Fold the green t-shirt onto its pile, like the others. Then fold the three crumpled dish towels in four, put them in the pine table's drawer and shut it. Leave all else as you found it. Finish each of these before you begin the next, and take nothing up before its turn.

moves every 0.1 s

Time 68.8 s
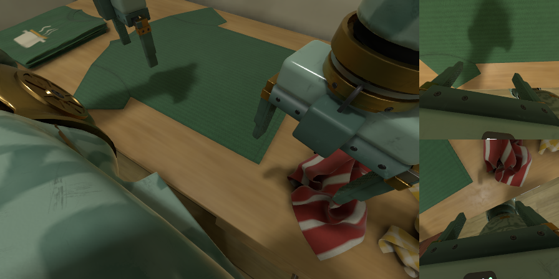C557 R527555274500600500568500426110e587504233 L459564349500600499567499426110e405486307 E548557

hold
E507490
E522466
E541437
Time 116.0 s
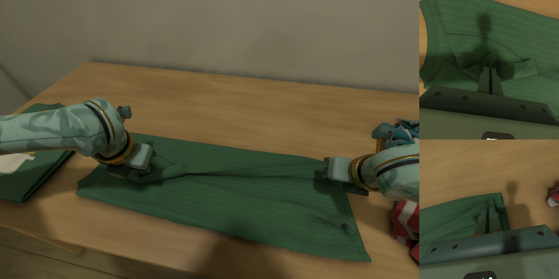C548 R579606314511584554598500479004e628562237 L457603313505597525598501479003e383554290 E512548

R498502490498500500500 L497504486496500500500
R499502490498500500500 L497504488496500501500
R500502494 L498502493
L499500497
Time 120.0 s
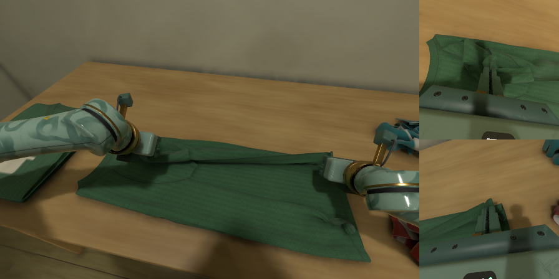C548 R581604322515564575598501480004e627567233 L460600328510587549598501479003e384559289 E512548

hold
hold
R501500500
hold
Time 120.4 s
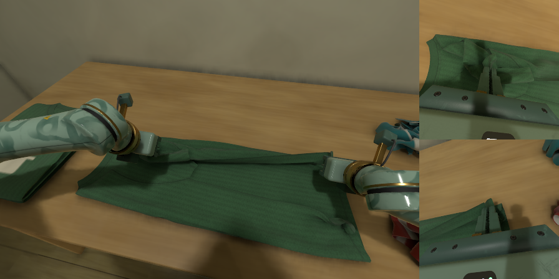C548 R581604322515564575598501480004e627567233 L460600328510587549598501479003e384559289 E512548

R501499500
hold
hold
hold
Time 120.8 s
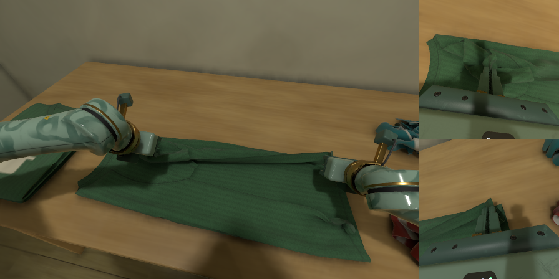C548 R581603322515564575598501480004e628567233 L460600328510587549598501479003e384559289 E512548

R500499500499501500500 L500497501
R501495504496501500500 L503483511
R501491509493500501500 L506469523499500500500
R502490512491500502500 L507464530498500500500
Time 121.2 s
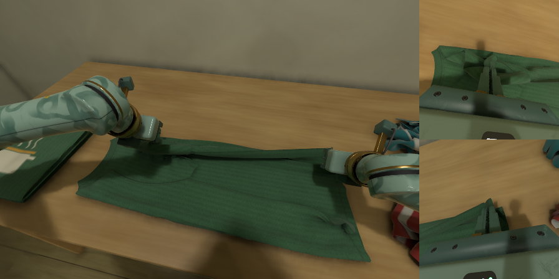C548 R582601325515570570598500479004e627566236 L462591335510587548598501479003e386556292 E512548

R502491513490500502500 L508467531498500500500
R501493514490500502500 L508474533498500500500
R502495514490500502500 L508482535
R502498515489500502500 L508490538
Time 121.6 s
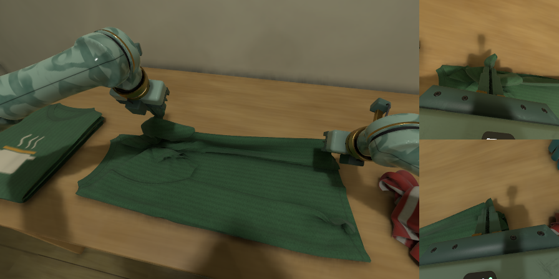C548 R583599331513580559598500479004e625563244 L466582350509589545598500479003e393552300 E512548

R502500517488500503500 L509497541
R503501519488500503500 L510503545501499500500
R504501520488500502500 L510506547
R503501519487500502500 L510507547501498500500
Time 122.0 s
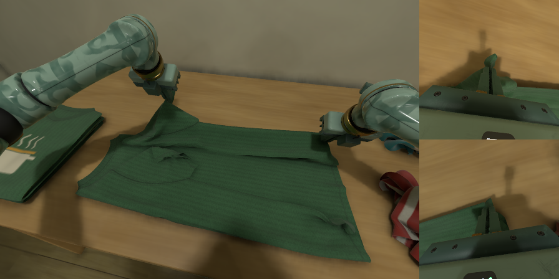C548 R584599338509589545598500479004e620561254 L470583366509589545598500480003e404554306 E512548

R502501519487500502500 L509508545
R502501517489500502500 L508509540501498500500
R502501514490500502500 L507510534
R503501511491500502500 L506511529502499500500
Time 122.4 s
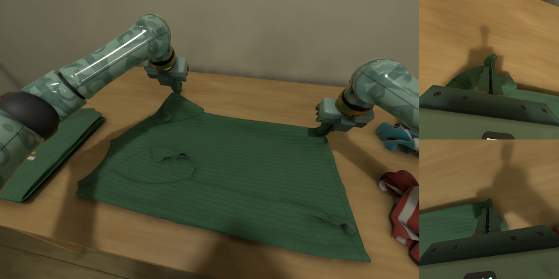C548 R585600346506596527598500479004e612558265 L474587385508589545598500482003e417555311 E512548

R502502510491500502500 L505512526
R501505510492500502500 L504514524502499500500
R501506509492500501500 L503515522
R501507508493500501500 L503516520502499500500
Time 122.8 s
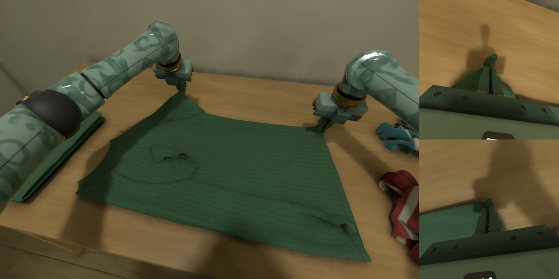C548 R586603350503599514598500479004e605556272 L476593395508588546599500484003e427556313 E512548

R501506507494500501500 L503517517
R501507505495500501500 L502518513
R500508503495500500500 L501518509502500500500
R500505501497500500500 L500512505
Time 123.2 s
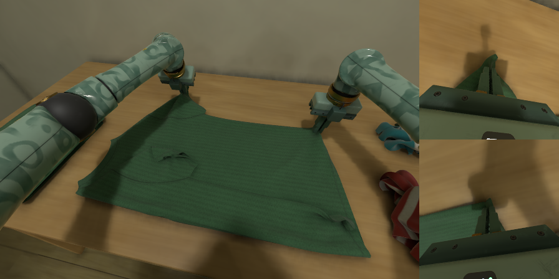C548 R586606353501600506598500479004e598556277 L477601401508588547599500484003e433557314 E512548

hold
hold
hold
hold
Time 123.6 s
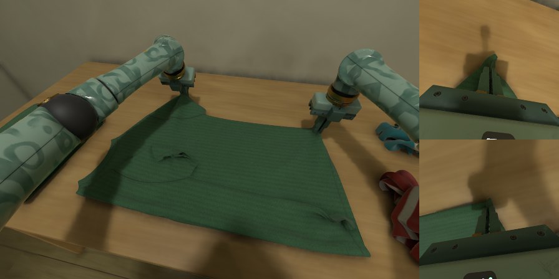C548 R586606353501600507598500479004e597556278 L477601401508587548599500484003e434558314 E512548

hold
hold
R500496498502500499500 L499491496
R499493496503500499500 L499482491
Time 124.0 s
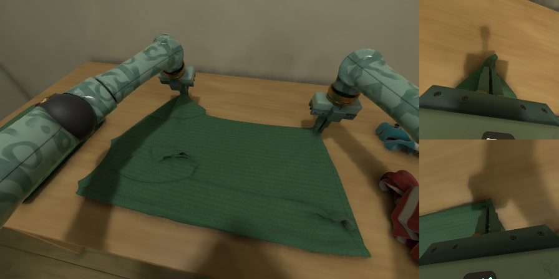C548 R586605352502600508598500479004e598556277 L477599400507587548599500484003e433558313 E512548

R499490493504500499500 L498477486
R498490492505500499500 L497477483499500500500
R498490491506500499500 L496478480
R498490490507500499500 L495477478
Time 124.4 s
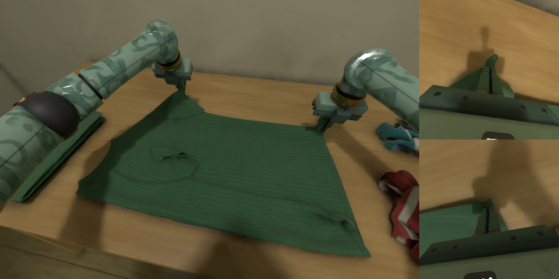C548 R585601349503599516598500479004e604556272 L475590392507588548599500484003e425556313 E512548

R498488489508500499500 L495475473498501500500
R498487487508500498500 L494472469497502501500
R498487485509500498500 L493471464497503501500
R498488484510500498500 L492473460497503500500
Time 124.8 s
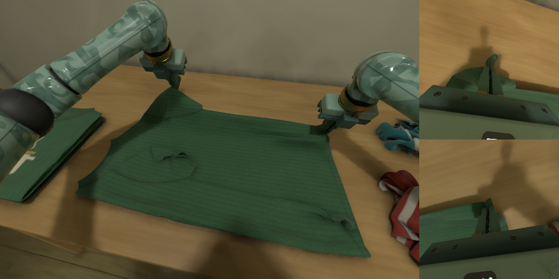C548 R584596343506595530598500479004e613556265 L472578379508589545598500481003e416553311 E512548

R497491483511500498500 L491482458497502500500
R497494482511499497500 L492491458
R497497481511499498500 L492497460499501501500
R497498482510500498500 L492499461
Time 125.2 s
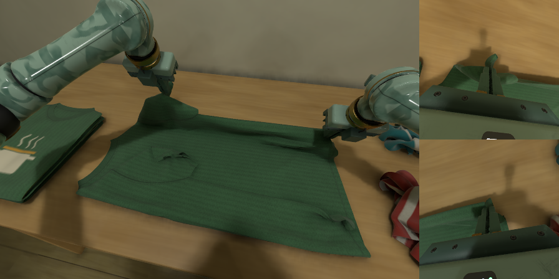C548 R583594336509589545598501479004e620558255 L469575362509589544598501479003e404551307 E512548

R498499483510500498500 L493500463
R498500484510500498500 L493502466
R498501486510500498500 L493508468
R498503488510500497500e508503484 L494514470500500499500
